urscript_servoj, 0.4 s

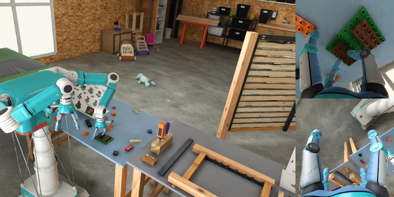R joints 96 45 -52 87 102 -115 -23, 456 -156 422, 0 0 -100, 0 100 0, 126, tips 0 -73 123, 72 0 123, 0 72 123, -72 0 123. L joints 66 68 -97 126 -117 63 76, 320 283 35, 1 1 -100, 100 -5 1, 19, tips 0 16 122, 76 0 121, 0 -16 122, -84 0 118. Torso joints 432. Base. Camera 1265 -874 1129, -39 80 -45, 87 48 10
servoj([1.6806, 0.7881, -0.8992, 1.5238, 1.7783, -2.0106, -0.3987]) # right
rq_move(0) # right
set_thumb([0.000, -0.073, 0.123]) # right
set_index([0.072, 0.000, 0.123]) # right
set_middle([0.000, 0.072, 0.123]) # right
set_ring([-0.072, 0.000, 0.123]) # right
servoj([1.1559, 1.1857, -1.6895, 2.2064, -2.0366, 1.0957, 1.3316]) # left
rq_move(217) # left
set_thumb([0.000, 0.016, 0.122]) # left
set_index([0.076, 0.000, 0.121]) # left
set_middle([0.000, -0.016, 0.122]) # left
set_ring([-0.084, 0.000, 0.118]) # left
set_torso([0.432])
set_base([0.000, 0.000, 0.0000])

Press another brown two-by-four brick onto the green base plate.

servoj([1.6829, 0.7876, -0.8986, 1.5212, 1.7790, -2.0122, -0.3995]) # right
servoj([1.1675, 1.1933, -1.6804, 2.2138, -2.0047, 1.1077, 1.3194]) # left
rq_move(247) # left
set_thumb([0.000, 0.011, 0.121]) # left
set_index([0.077, 0.000, 0.121]) # left
set_middle([0.000, -0.008, 0.120]) # left
set_ring([-0.085, 0.000, 0.118]) # left
